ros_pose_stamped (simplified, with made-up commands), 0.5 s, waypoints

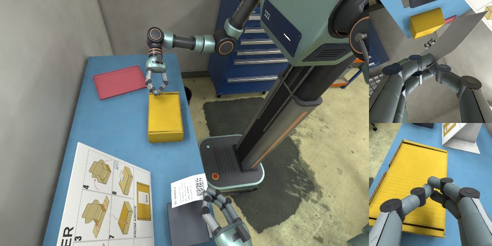R 498 -56 124, 3 85 -53, 97 11 23, 0, tips 0 -4 145, 12 4 146, -12 6 146. L 382 392 159, 29 -93 -22, 90 18 40, 0, tips 0 5 145, 12 -3 146, -12 -2 146. Base. Camera 495 501 662, -13 -58 -81, -99 14 6
right_pose: {position: {x: 0.4985, y: -0.0562, z: 0.1243}, orientation: {x: -0.539, y: -0.689, z: -0.391, w: 0.287}}
right_gripper: {position: 0.0000}
right_thumb: {thumb_x: 0.0000, thumb_y: -0.0039, thumb_z: 0.1445}
right_index: {index_x: 0.0115, index_y: 0.0041, index_z: 0.1465}
right_middle: {middle_x: -0.0115, middle_y: 0.0060, middle_z: 0.1459}
left_pose: {position: {x: 0.3817, y: 0.3919, z: 0.1595}, orientation: {x: 0.584, y: 0.518, z: -0.258, w: 0.569}}
left_gripper: {position: 0.0000}
left_thumb: {thumb_x: 0.0000, thumb_y: 0.0046, thumb_z: 0.1446}
left_index: {index_x: 0.0115, index_y: -0.0027, index_z: 0.1461}
left_middle: {middle_x: -0.0115, middle_y: -0.0019, middle_z: 0.1461}
base: {forward: 0.0000, left: 0.0000, turn_left: 0.000}

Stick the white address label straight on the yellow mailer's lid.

right_pose: {position: {x: 0.4985, y: -0.0560, z: 0.1245}, orientation: {x: -0.539, y: -0.689, z: -0.391, w: 0.287}}
right_thumb: {thumb_x: 0.0000, thumb_y: -0.0019, thumb_z: 0.1434}
right_index: {index_x: 0.0115, index_y: 0.0017, index_z: 0.1453}
right_middle: {middle_x: -0.0115, middle_y: 0.0052, middle_z: 0.1456}
left_pose: {position: {x: 0.3881, y: 0.3510, z: 0.1589}, orientation: {x: 0.587, y: 0.512, z: -0.258, w: 0.571}}
left_thumb: {thumb_x: 0.0000, thumb_y: -0.0004, thumb_z: 0.1416}
left_index: {index_x: 0.0115, index_y: 0.0013, index_z: 0.1441}
left_middle: {middle_x: -0.0115, middle_y: 0.0037, middle_z: 0.1439}
